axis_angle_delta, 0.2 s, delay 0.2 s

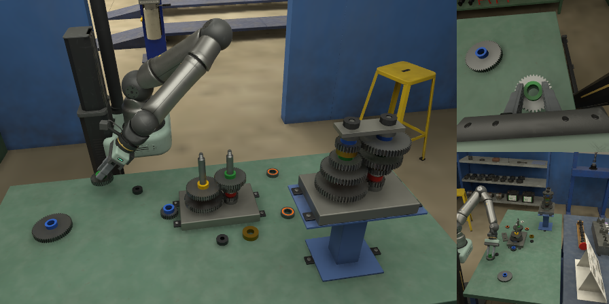R -84 -324 82, -70 -1 -71, -2 100 0, 30. Base. Camera 170 -1362 797, 12 83 -55, 99 -16 -2

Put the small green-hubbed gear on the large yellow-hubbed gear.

position: 5.3 -1.3 8.3; rotation: -0.03 0.03 1.00 11.9; gripper: 2.0
base: 0.0 0.0 0.0
